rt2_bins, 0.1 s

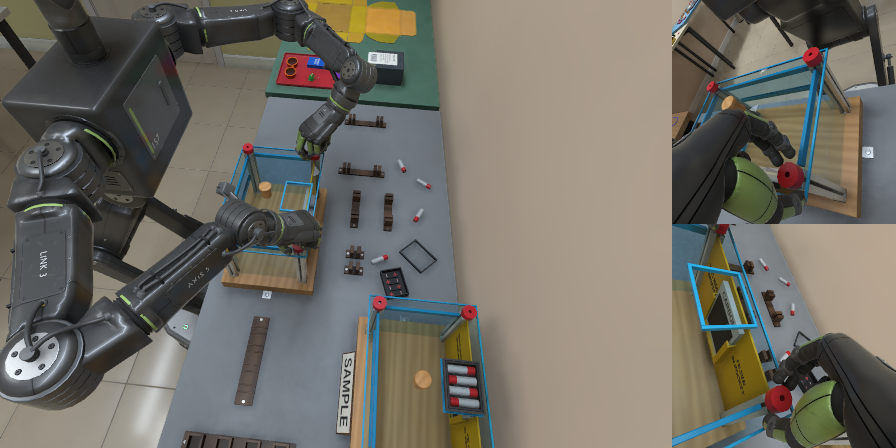R 415 -186 211, 0 -1 -100, 72 69 0, 31, tips 15 24 125, 24 70 126, 6 70 125, -10 41 65, -22 39 58. L 418 95 216, 0 0 -100, 82 57 0, 33, tips 15 -23 124, 24 -71 126, 6 -71 125, -10 -40 66, -21 -39 60. Base. Camera 519 -572 892, -3 55 -83, 100 10 3

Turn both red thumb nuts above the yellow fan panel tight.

0 128 128 129 129 127 157 172 128 128 128 128 128 128 128 128 128 128 128 128 128 128 128 128 128 128 128 128 128 166 128 128 128 128 128 128 128 128 128 128 128 128 128 128 128 128 128 128
